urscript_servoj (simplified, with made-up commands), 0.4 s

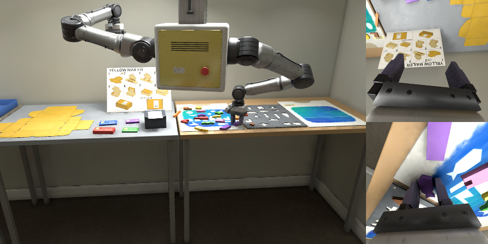R joints 56 55 -105 132 45 -75 110, 274 -215 24, 0 0 -100, 40 92 0, 37. L joints 6 102 12 108 108 -103 21, 366 515 446, 0 0 -100, 0 100 0, 94. Torso joints 389. Base. Camera -1267 -189 613, 92 17 -36, 18 -98 -1
right: servoj([0.9727, 0.9516, -1.8305, 2.3112, 0.7799, -1.3053, 1.9268])
right: rq_move(155)
left: servoj([0.1066, 1.7866, 0.2112, 1.8863, 1.8817, -1.7994, 0.3634])
left: rq_move(0)
set_torso([0.389])
set_base([0.000, 0.000, 0.0000])

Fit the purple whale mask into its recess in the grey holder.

right: rq_move(193)
set_base([0.000, 0.000, -0.0004])
